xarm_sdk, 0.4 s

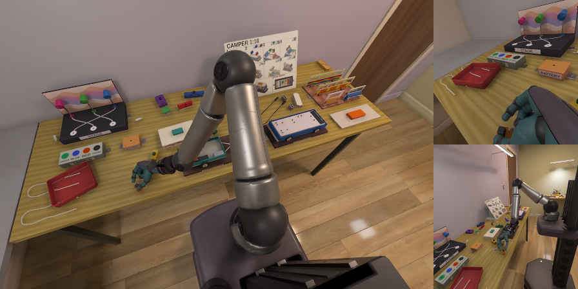R 368 347 43, -33 69 -64, 90 43 0, 14, tips 15 27 124, 15 67 126, 7 44 75, -10 40 66, -21 39 60. Base. Camera 9 132 733, 52 -18 -83, -32 -95 0
arm.set_servo_cartesian([367.5, 346.9, 43.4, -179.8, -50.1, 115.3])
arm.set_gripper_position(122)
arm.move_thumb(15.0, 26.9, 124.4)
arm.move_index(14.9, 67.3, 125.8)
arm.move_middle(6.6, 43.9, 74.6)
arm.move_ring(-9.8, 40.3, 65.8)
arm.move_little(-21.5, 38.9, 59.6)
base.move(0.0, 0.0, 0.0)

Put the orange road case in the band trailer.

arm.set_servo_cartesian([366.9, 348.6, 39.3, -179.8, -50.1, 115.3])
arm.set_gripper_position(100)
arm.move_thumb(15.1, 29.8, 124.4)
arm.move_index(15.4, 63.7, 125.8)
arm.move_middle(6.5, 43.9, 74.6)
arm.move_ring(-10.0, 40.4, 65.1)
arm.move_little(-20.9, 38.7, 59.7)
base.move(-0.2, 0.2, 0.0)
